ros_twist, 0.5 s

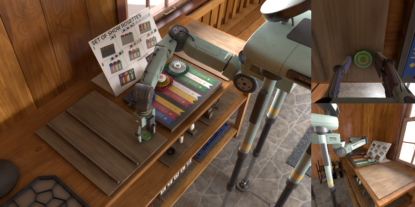R 458 432 31, 0 0 -100, 0 -100 0, 64. Base. Camera -144 1063 1132, 45 -53 -72, -76 -65 0

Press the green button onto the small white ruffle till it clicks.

twist: {linear: {x: 0.000, y: 0.001, z: -0.003}, angular: {x: 0.00, y: 0.00, z: 0.00}}
gripper: {position: 0.040}
cmd_vel: {linear: {x: 0.000, y: 0.000}, angular: {z: 0.000}}
